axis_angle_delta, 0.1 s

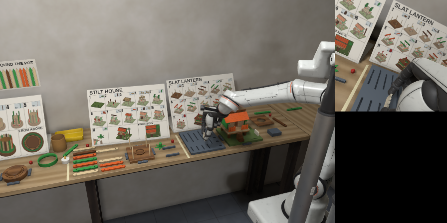R 524 252 91, 4 18 -98, 99 -17 1, 16, tips 22 41 176, 22 95 178, 9 62 99, -14 58 88, -30 57 79. Base. Camera -609 780 871, 85 -25 -46, -28 -96 -1

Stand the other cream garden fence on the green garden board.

position: 0.0 -3.3 2.2; rotation: -0.09 0.00 -1.00 9.0; gripper: 0.1; thumb: 0.1 1.6 -0.5; index: 0.2 -1.7 -0.4; middle: 0.0 0.0 -0.4; ring: 0.0 0.1 -0.4; little: 0.0 0.1 -0.3
